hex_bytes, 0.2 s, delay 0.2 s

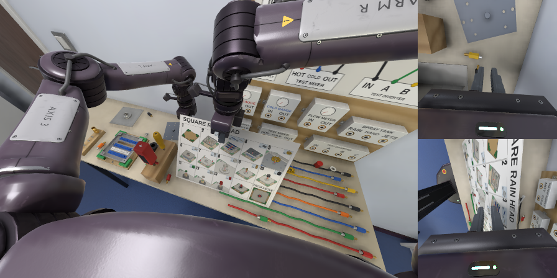R 45 353 262, 0 100 -1, 33 0 94, 14. L -101 536 487, 1 100 0, 32 0 95, 14. Base. Camera 634, 0 81 58, 100 0 0

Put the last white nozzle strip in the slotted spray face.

6EF9A97807FD80489782A7F87FC7FC800800800DFB7FF7FA7FD
